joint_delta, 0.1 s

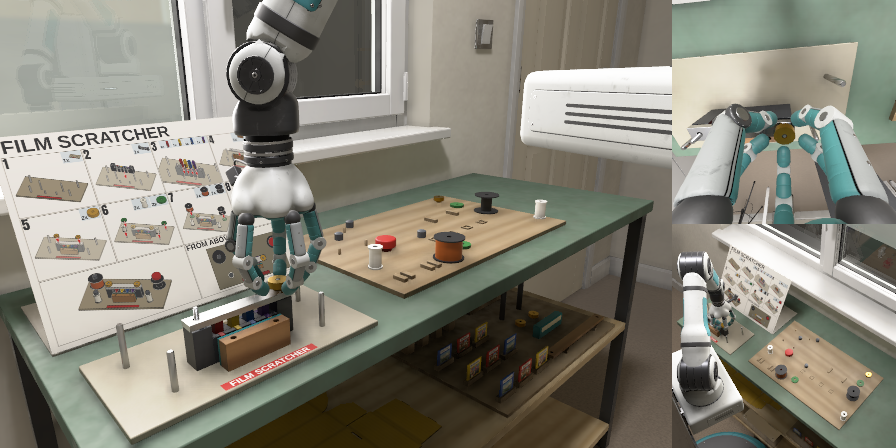R joints -62 45 103 0 32 -168, 307 464 847, 0 -1 -100, -65 -76 1, 38, tips 0 -27 146, 26 -8 147, 16 22 146, -16 22 146, -26 -9 147. Torso joints 734. Base. Camera -280 626 1103, 88 -37 -29, -39 -92 -2

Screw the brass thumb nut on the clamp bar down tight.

R500500500500500503501t500500500i500500500m500500500r500500500l501500500 B500500500
